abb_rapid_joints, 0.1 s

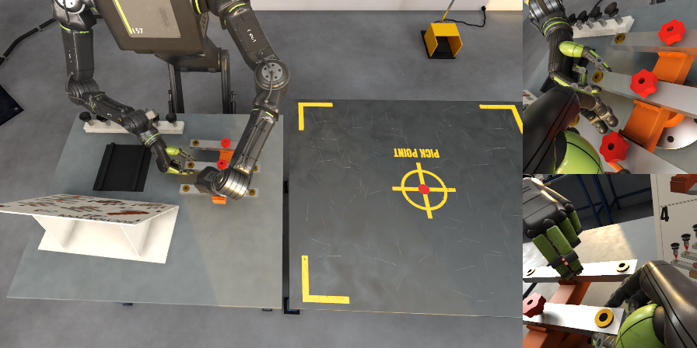R joints 22 20 -57 105 10 -38 91, 431 107 81, 2 84 -54, 100 -3 -1, 14, tips 15 26 124, 15 64 125, 6 45 62, -10 43 56, -22 42 51. L joints 77 32 -89 53 120 -90 -109, 516 209 103, 1 0 -100, 60 80 0, 49, tips 15 -14 124, 24 -78 125, 7 -78 125, -10 -41 61, -21 -40 55. Torso joints 412. Base. Camera 897 385 965, -45 -4 -89, -5 100 -3
T_ROB_R: MoveAbsJ [22.4,19.7,-57.4,105.0,10.1,-37.8,90.6], vmax, fine, tool0;
T_ROB_R: g_MoveTo 13.6;
T_ROB_R: Set_thumb [14.8,26.0,123.7];
T_ROB_R: Set_index [15.1,64.2,125.0];
T_ROB_R: Set_middle [6.4,44.9,62.4];
T_ROB_R: Set_ring [-10.5,43.0,55.6];
T_ROB_R: Set_little [-21.8,41.5,51.2];
T_ROB_L: MoveAbsJ [77.1,31.9,-89.0,53.1,120.1,-89.7,-109.3], vmax, fine, tool0;
T_ROB_L: g_MoveTo 49.3;
T_ROB_L: Set_thumb [15.0,-13.6,123.9];
T_ROB_L: Set_index [24.0,-77.9,124.9];
T_ROB_L: Set_middle [6.7,-77.9,124.9];
T_ROB_L: Set_ring [-9.6,-40.5,61.0];
T_ROB_L: Set_little [-21.3,-39.5,55.0];
Set_torso [412.4];
Set_base [0.0,0.0,0.0];

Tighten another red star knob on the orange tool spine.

T_ROB_R: MoveAbsJ [22.4,19.7,-57.4,104.8,10.2,-37.6,90.6], vmax, fine, tool0;
T_ROB_R: g_MoveTo 0.3;
T_ROB_R: Set_thumb [18.4,59.3,110.6];
T_ROB_R: Set_index [21.7,31.7,109.4];
T_ROB_R: Set_middle [6.3,45.0,62.4];
T_ROB_R: Set_ring [-10.7,43.3,55.2];
T_ROB_R: Set_little [-20.9,40.6,51.9];
T_ROB_L: MoveAbsJ [75.3,42.3,-87.9,68.0,120.4,-71.2,-85.4], vmax, fine, tool0;
T_ROB_L: g_MoveTo 49.2;
T_ROB_L: Set_thumb [15.3,-14.2,124.4];
T_ROB_L: Set_index [24.0,-78.4,124.9];
T_ROB_L: Set_middle [6.7,-78.3,124.8];
T_ROB_L: Set_ring [-9.7,-40.7,62.2];
T_ROB_L: Set_little [-21.4,-39.5,59.0];
Set_base [0.0,0.1,0.0];
